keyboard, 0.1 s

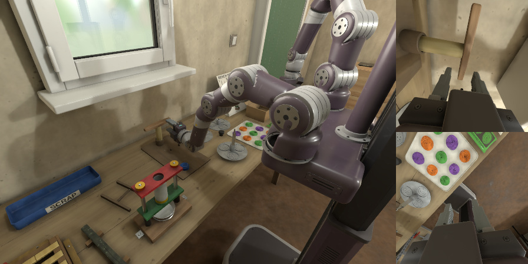R 448 393 927, 0 100 -1, 98 0 19, 42. L -149 529 902, -64 -1 77, 1 -100 0, 45. Base. Camera 666, 1 53 85, 100 -1 0

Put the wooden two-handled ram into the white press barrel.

L> a7 r1 w5 q2
